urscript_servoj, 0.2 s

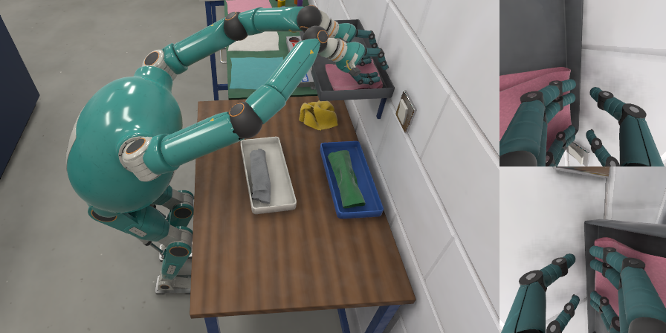R joints 143 41 -78 54 66 -67 -132, 783 -64 374, 87 3 -49, -49 -1 -87, 21, tips 0 -20 145, 12 18 146, -12 18 147. L joints 144 36 -79 49 -112 66 47, 785 35 373, 87 -5 -49, 50 -1 87, 21, tips 0 19 145, 12 -18 147, -12 -19 146. Torso joints 366. Base. Camera 344 -1033 1045, 4 68 -74, 100 -6 -1
servoj([2.4884, 0.7168, -1.3603, 0.9449, 1.1591, -1.1650, -2.3073]) # right
rq_move(213) # right
set_thumb([0.000, -0.020, 0.145]) # right
set_index([0.012, 0.018, 0.146]) # right
set_middle([-0.012, 0.018, 0.147]) # right
servoj([2.5053, 0.6365, -1.3743, 0.8582, -1.9631, 1.1466, 0.8232]) # left
rq_move(213) # left
set_thumb([0.000, 0.019, 0.145]) # left
set_index([0.012, -0.018, 0.147]) # left
set_middle([-0.012, -0.019, 0.146]) # left
set_torso([0.366])
set_base([0.000, 0.000, 0.0000])

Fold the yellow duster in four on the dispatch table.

servoj([2.4897, 0.7372, -1.3653, 0.9909, 1.1137, -1.1379, -2.2605]) # right
rq_move(212) # right
set_index([0.012, 0.019, 0.146]) # right
set_middle([-0.012, 0.019, 0.147]) # right
servoj([2.5087, 0.6597, -1.3788, 0.9015, -1.9967, 1.1184, 0.8532]) # left
rq_move(212) # left
set_thumb([0.000, 0.020, 0.145]) # left
set_index([0.012, -0.019, 0.147]) # left
